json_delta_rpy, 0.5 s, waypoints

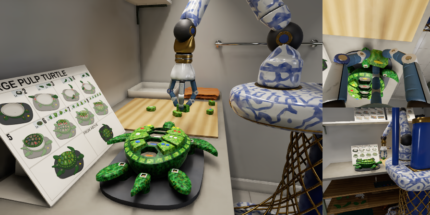R 403 131 927, 2 2 -100, -90 43 -1, 32, tips 0 -23 146, 21 11 146, -22 12 146. Base. Camera 301 887 1149, 22 -93 -29, -97 -23 -1

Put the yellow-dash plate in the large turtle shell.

{"arm": {"position": {"x": 38.8, "y": 126.8, "z": 11.5}, "rotation": {"roll": 0.3, "pitch": -0.5, "yaw": 18.2}, "grip": 0.12, "thumb": {"thumb_x": 0.0, "thumb_y": 4.0, "thumb_z": -1.3}, "index": {"index_x": -7.1, "index_y": -3.0, "index_z": -2.5}, "middle": {"middle_x": 7.5, "middle_y": -3.5, "middle_z": -2.6}}}
